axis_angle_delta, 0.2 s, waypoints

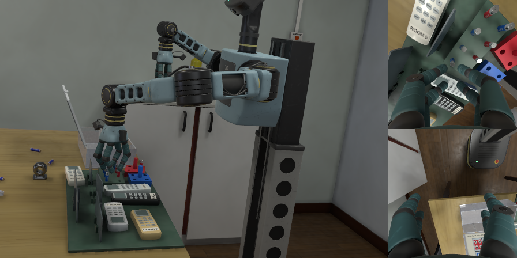R 272 -420 272, 0 0 -100, 0 100 0, 112, tips 19 -66 131, 19 66 131, -19 66 131, -19 -66 131. L 484 146 76, -1 0 -100, -77 -64 0, 17, tips 19 16 131, 19 -17 131, -19 -16 131, -19 16 131. Base. Camera 539 1479 525, -21 -95 -23, -98 19 10

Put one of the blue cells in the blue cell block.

right position: 0.0 0.0 0.0; rotation: -0.73 -0.68 -0.07 0.1; thumb: 0.0 0.0 0.0; index: 0.0 0.0 0.0; ring: 0.0 0.0 0.0
left position: 0.0 0.0 -1.0; rotation: -0.30 -0.77 0.56 0.1; gripper: 1.7; thumb: 0.0 0.1 -0.1; index: 0.0 0.0 0.0; middle: 0.0 0.0 0.0; ring: 0.0 0.0 -0.1
